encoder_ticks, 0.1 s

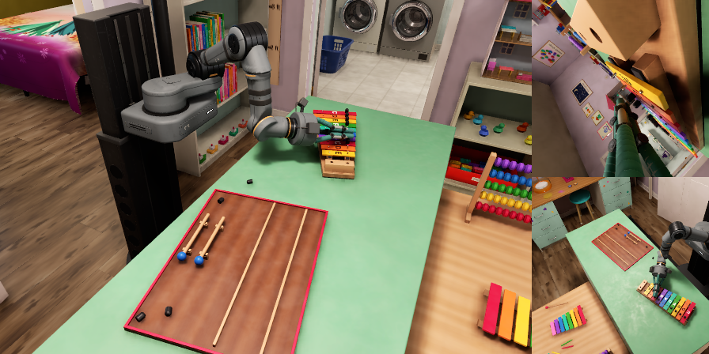R joints -63 90 54 117 82 88 -107, 632 194 77, 71 67 -22, -16 -15 -98, 2. Torso joints 697. Base. Camera 877 -885 665, -36 73 -58, 89 46 2
1328,3067,2660,3378,2984,3053,834,2,697,0,0,2048

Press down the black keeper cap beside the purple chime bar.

1303,3068,2657,3396,3011,3055,818,0,697,0,0,2048
